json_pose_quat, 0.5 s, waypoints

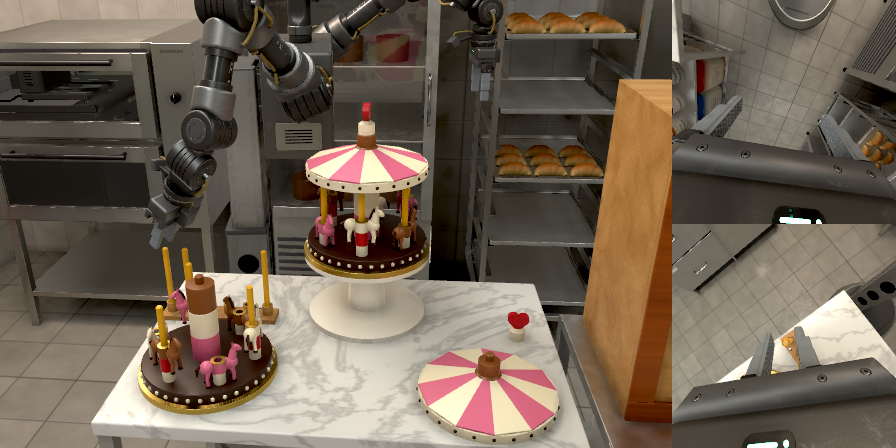R -227 -540 183, -43 26 -86, 51 86 0, 30. L 527 -25 362, 0 0 -100, 0 100 0, 110. Base. Camera 137 -1786 755, 0 92 -40, 100 -1 -2
{"right": {"position": [-0.227, -0.540, 0.183], "rotation": [0.251, -0.256, -0.931, -0.069], "gripper": 0.030}, "left": {"position": [0.527, -0.025, 0.362], "rotation": [0.000, 0.000, -1.000, 0.000], "gripper": 0.110}, "base": [0.000, 0.000, 0.000]}

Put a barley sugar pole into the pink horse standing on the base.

{"right": {"position": [-0.226, -0.542, 0.138], "rotation": [0.250, -0.255, -0.931, -0.069]}}
